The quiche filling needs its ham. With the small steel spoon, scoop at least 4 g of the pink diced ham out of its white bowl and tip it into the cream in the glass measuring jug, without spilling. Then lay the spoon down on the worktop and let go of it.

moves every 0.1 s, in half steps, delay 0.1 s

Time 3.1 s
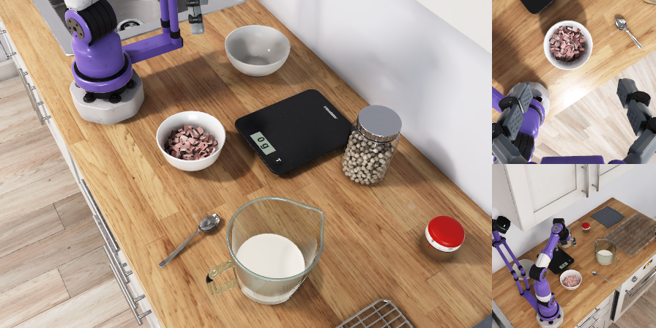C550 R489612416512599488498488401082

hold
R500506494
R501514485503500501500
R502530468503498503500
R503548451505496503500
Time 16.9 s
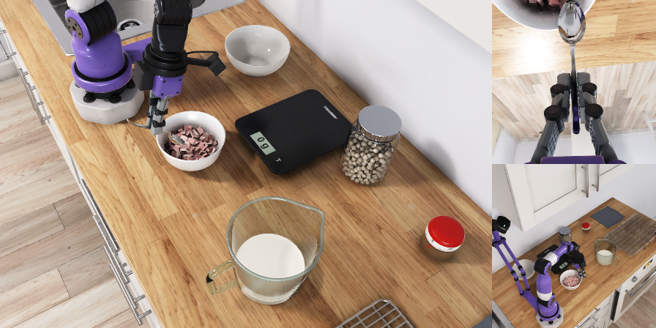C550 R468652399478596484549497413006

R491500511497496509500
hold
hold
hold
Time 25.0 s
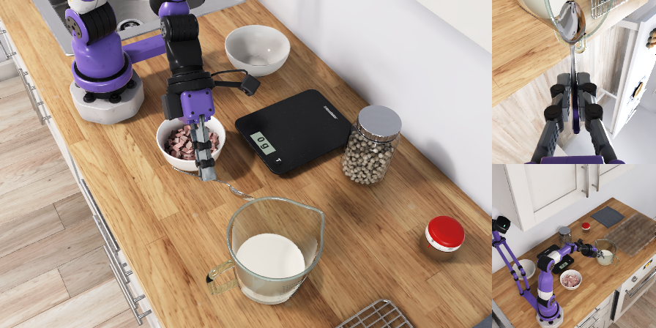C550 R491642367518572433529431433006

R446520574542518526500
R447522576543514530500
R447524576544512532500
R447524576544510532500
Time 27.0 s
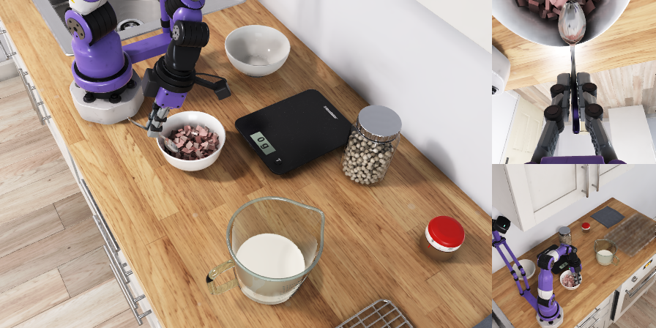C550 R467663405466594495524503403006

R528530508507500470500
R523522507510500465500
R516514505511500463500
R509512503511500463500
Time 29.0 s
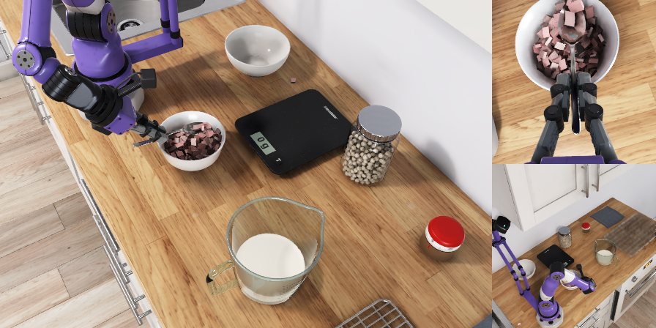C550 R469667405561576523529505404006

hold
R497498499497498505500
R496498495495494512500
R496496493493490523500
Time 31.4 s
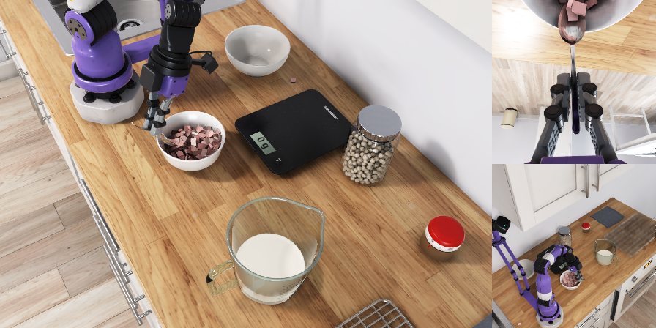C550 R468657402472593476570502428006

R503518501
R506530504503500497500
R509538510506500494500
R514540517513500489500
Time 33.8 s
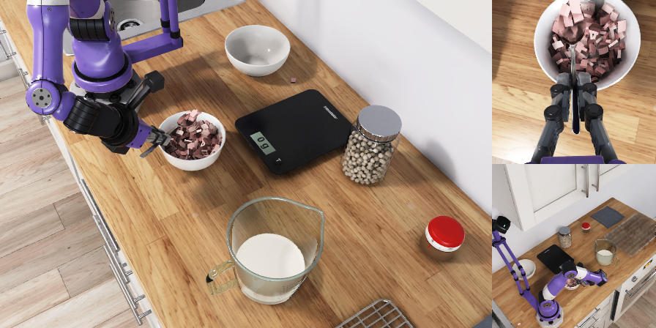C550 R470667404542576550573505432006

hold
hold
R503500497503504501500
R506498494506508504500
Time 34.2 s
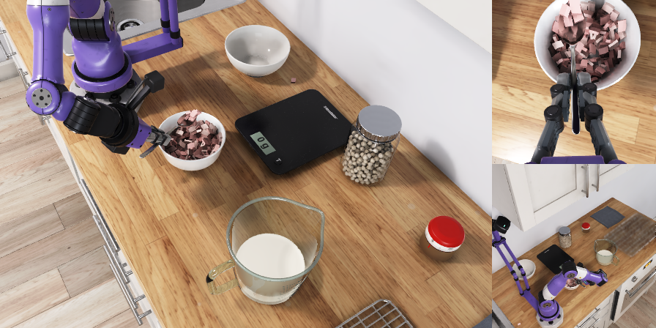C550 R470667404542576550573505432006

R511494488503512503500
R517492480500520500500
R522488472502528499500
R526484464502536499500
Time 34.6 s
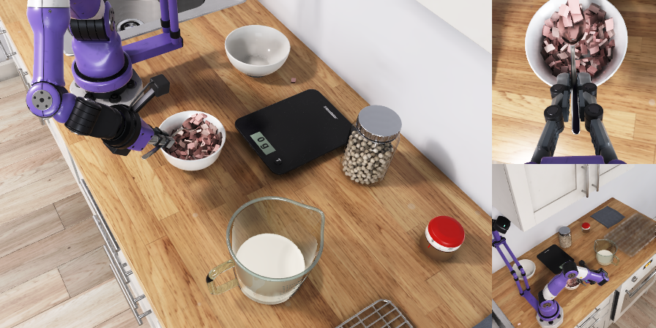C550 R472666401545575548566508425006

R533478454497544499500
R537474446495548497500
R540472441495552497500
R542470436497554497500
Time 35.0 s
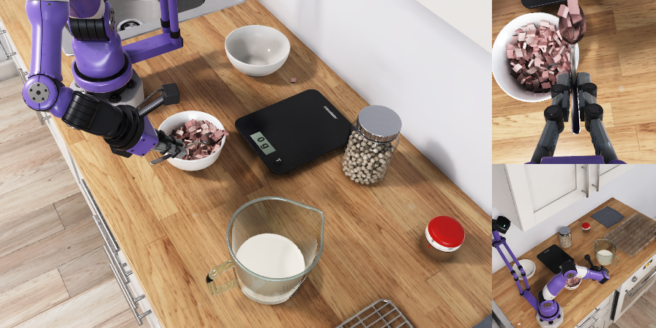C550 R479661391558575531540508408006

R542468434497554499500
R541470432497556499500
R539476431497556499500
R537484431496556499500
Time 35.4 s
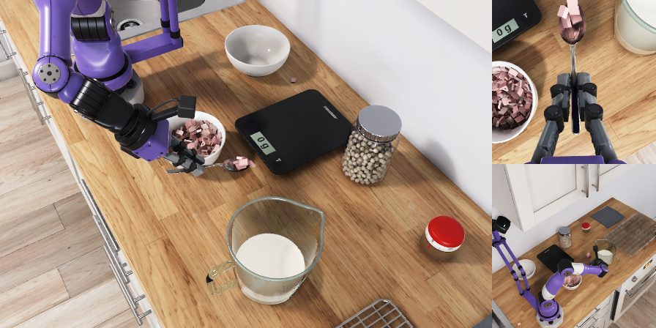C550 R489655377566575504500506400006

R535492434492550501500
R532498437487542500500
R528500443468520504500
R524500450449498512500
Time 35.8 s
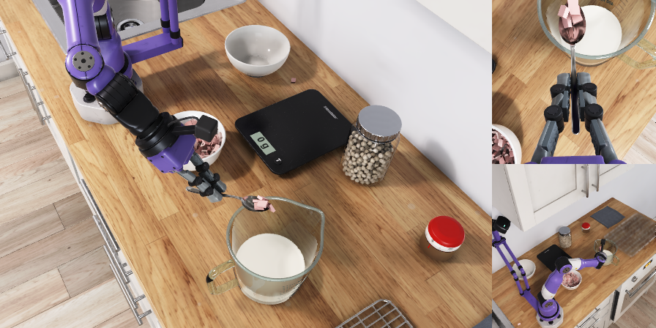C550 R497653363563575477464502407006

R518498458439484520500
R512496467439476526500
R508494472440474530500
R507494477441474532500
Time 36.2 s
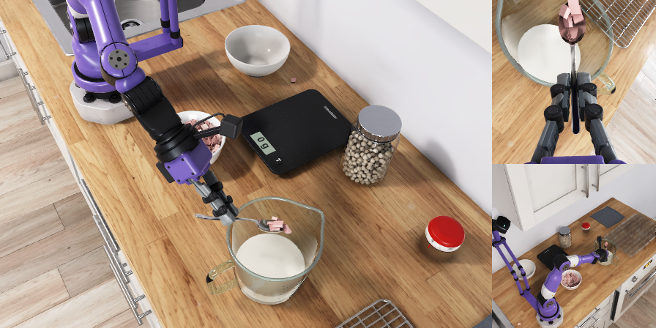C550 R501653353557567453475460412006

R507496481442476536500
R506496486445476539500
R506496487450476539500
R507498489452478539500
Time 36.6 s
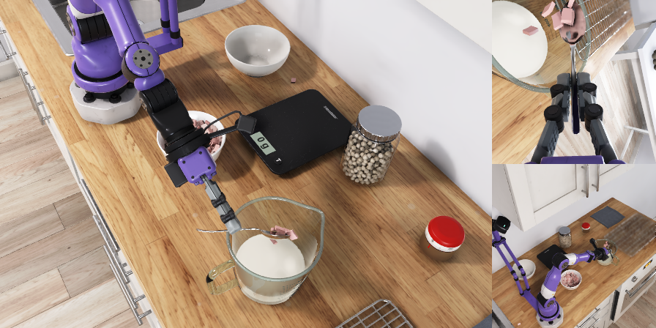C550 R503651349551557436506423436006

R508500493452478541500
R510502497453478543500
R508502499453480544500
R508502499456482546500
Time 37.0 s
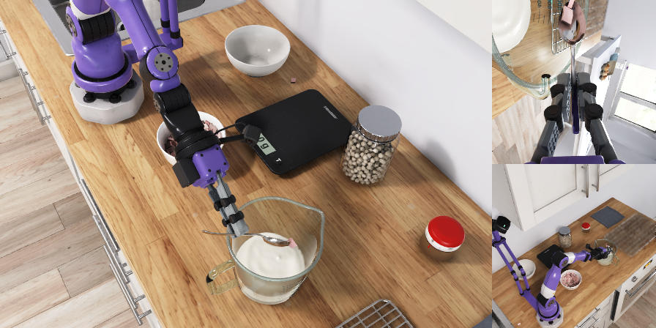C550 R504651347547546425540413471006

R508504499460482545500
R509504501463484541500
R507502502472488532500
R504500501483492520500
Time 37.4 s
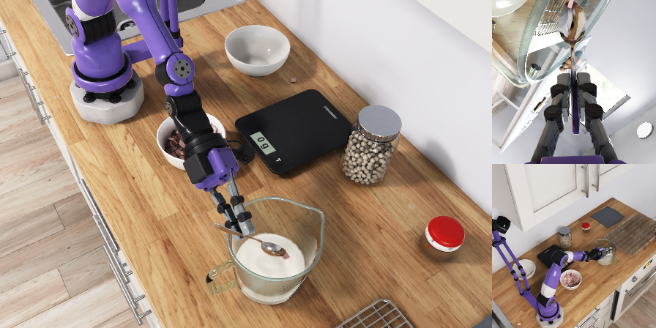C550 R506652347544536418569428505006

R502500499492496509500
R500500500
R500500500500500500500
R500500500
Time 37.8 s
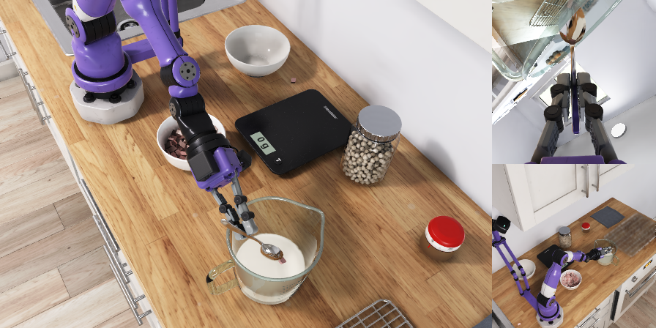C550 R507652347543534416575435513006

hold
hold
hold
hold
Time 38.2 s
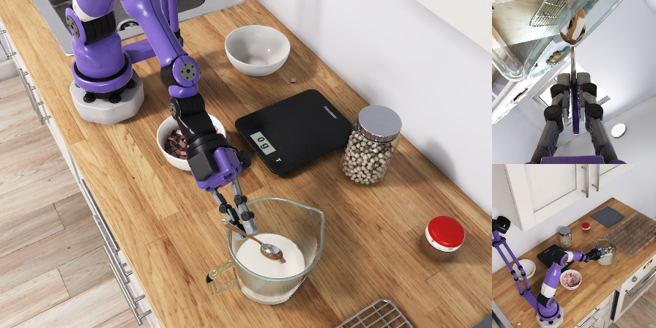C550 R507652347543534416575435513006

hold
hold
hold
hold
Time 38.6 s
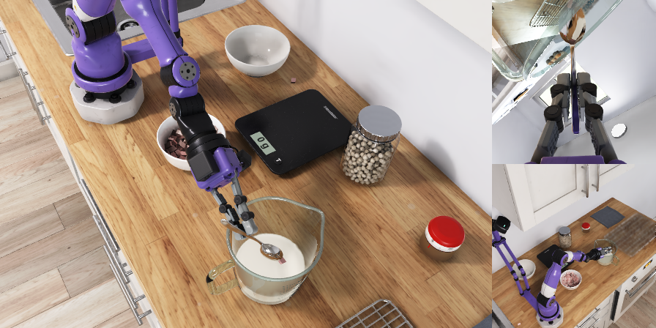C550 R507652347543534417575435513006

hold
hold
hold
hold
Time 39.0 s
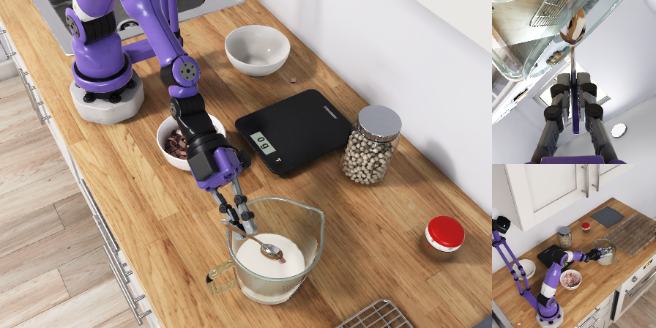C550 R507652347543534417575435513006

hold
R508500498503500501500
R515498493507500502500
R525498488513500502500
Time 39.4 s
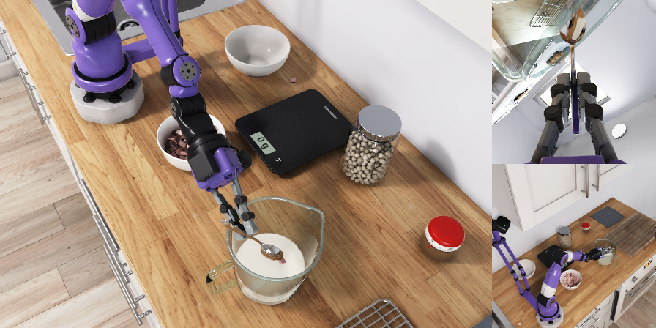C550 R507652347543535417575436513006

R535498485520500502500
R533498485518500503500
R526498489513498502500
R517498488508498499500
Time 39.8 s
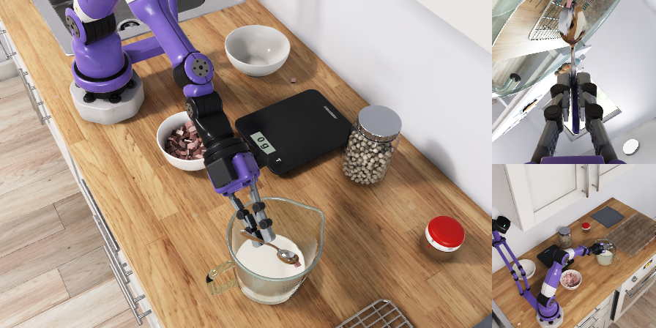C550 R514652344542545421577436504006

R508496487
R502498487500500500500
R500496485
R498496486
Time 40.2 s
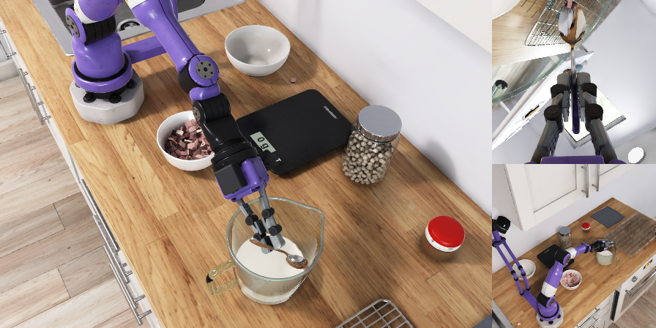C550 R516651341543548424577436503006

R493494485
R492494488
R491494490
R486496496
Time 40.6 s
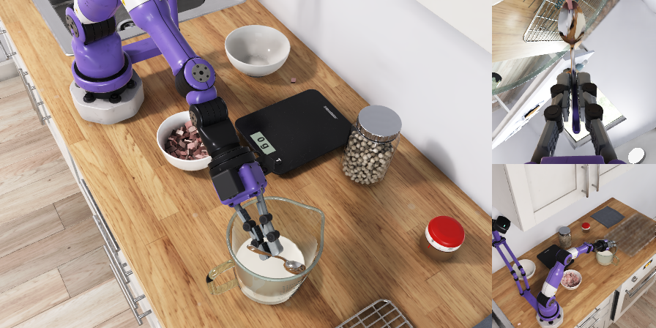C550 R515650338543548424577436503006

R484496501
R484496509
R485498513
R490500509
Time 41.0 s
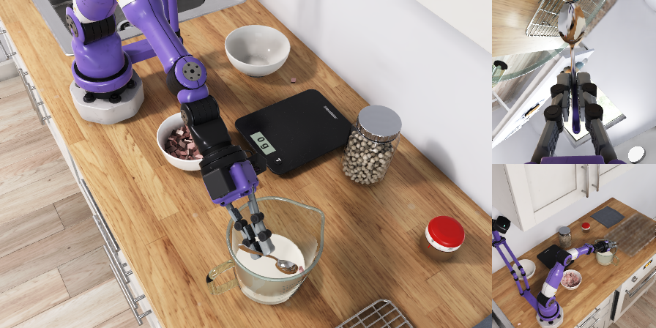C550 R512649338543548423577436503006

hold
hold
hold
R499506496502504499500
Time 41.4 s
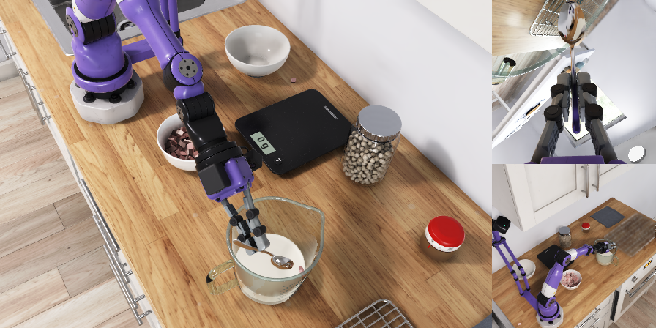C550 R511649340543548423577436503006

R499512492505506496500
R501514491504508494500
R502514493505508496500
R508510498
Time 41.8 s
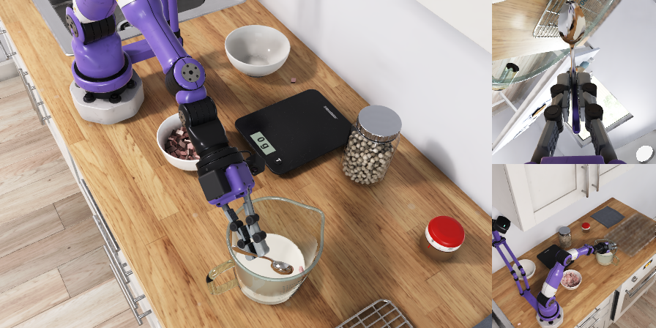C550 R511651338541549423575434498006

R511504503
R512500505
R513500506
R511500507
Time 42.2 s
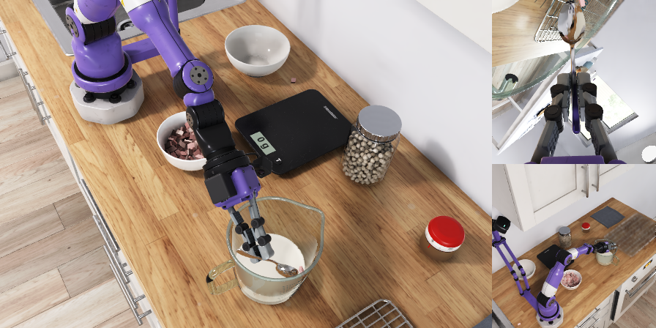C550 R513652338540550423575434496006

R509500510
R508500512
R504498513
R498494513
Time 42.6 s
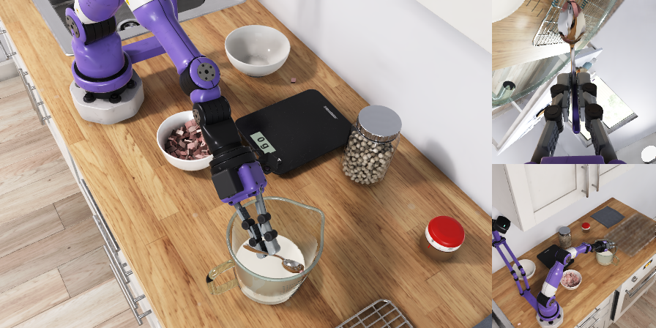C550 R515653340540550423575434496006

R494494513
R496496508
hold
R500500500
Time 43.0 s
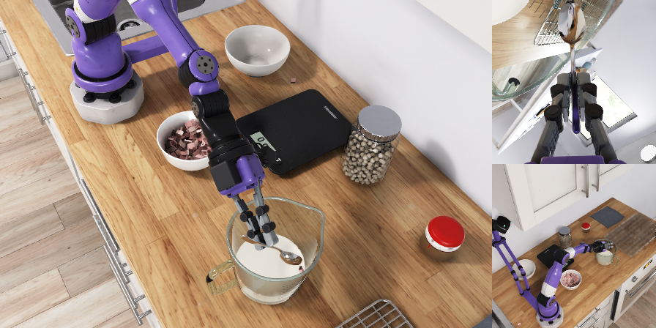C550 R514652343540550423575434496006

hold
R498500501501500497500
R497496505508502491500
R494494513520504483500
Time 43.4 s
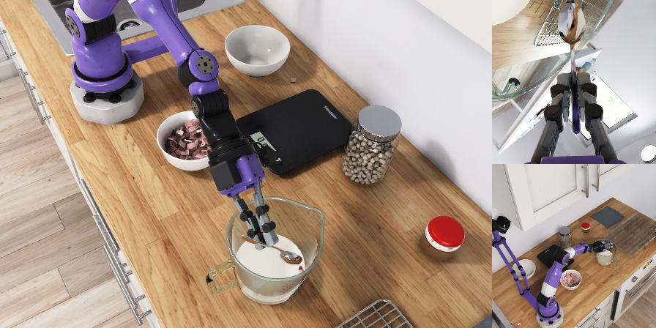C550 R514652343540550423575433495006

R487490525536506469500
R481484538552510458500
R477484547562510457500
R475486552565508460500
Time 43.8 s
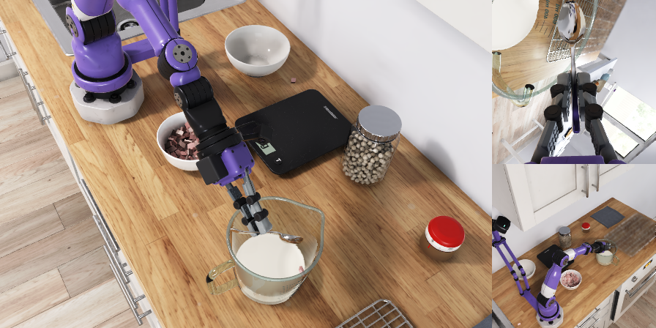C550 R511649348548559435558423473006

R474490555562504470500
R475496554555498480500
R482502542538496488500
R489504525523496495500
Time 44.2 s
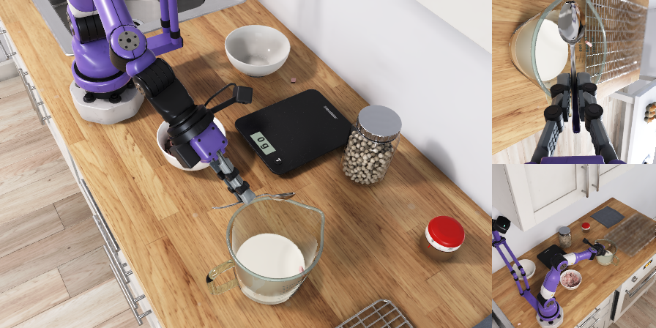C550 R505647361562570465538434436006

R495504512512496498500
hold
hold
hold
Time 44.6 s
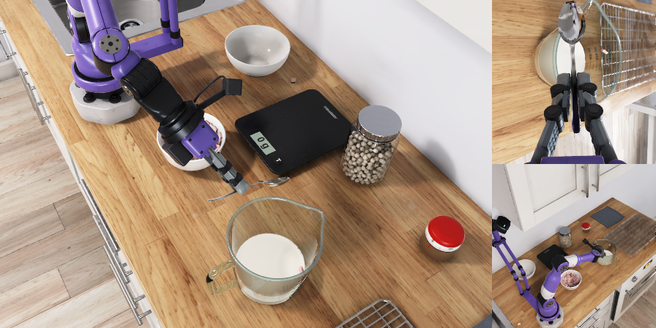C550 R504648364564571472539438432006

R495506510506496500500
R487520519517492501500
R476548523534494502500
R463576522548498506500
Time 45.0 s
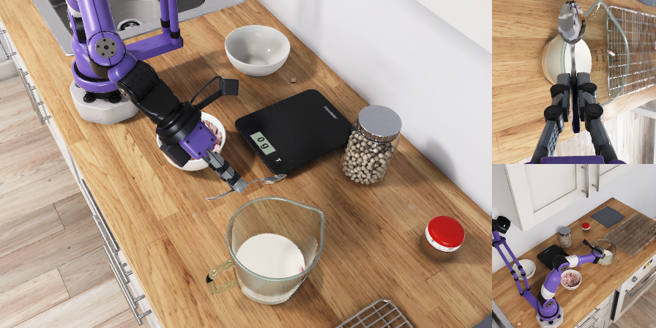C550 R503649366565573478541442429006

R459594515555506507500
R458602507558512511500
R459598505552514513500
R464588505542510514500
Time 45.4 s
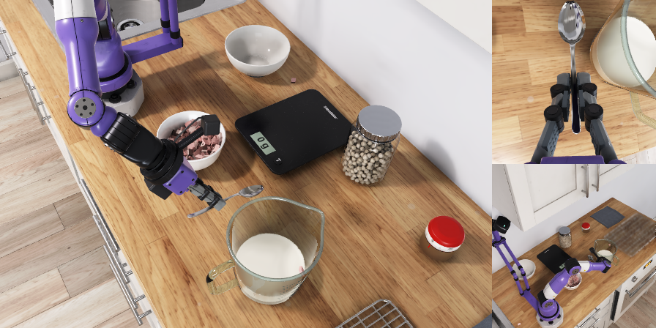C550 R494669369561579507540477411006

R476568504528506510500
R486548502516502505500
R492526501508500504500
R496512499
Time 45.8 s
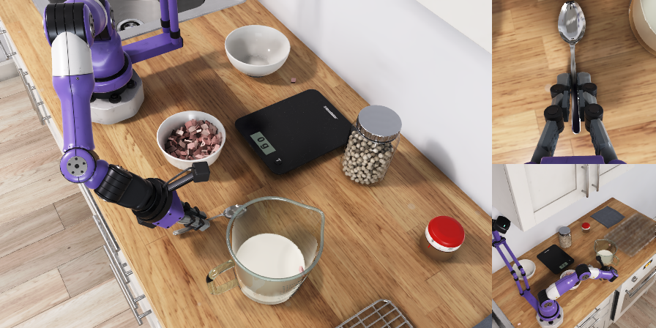C550 R489685370556580524536502407006

hold
hold
R502500499500498500500
hold
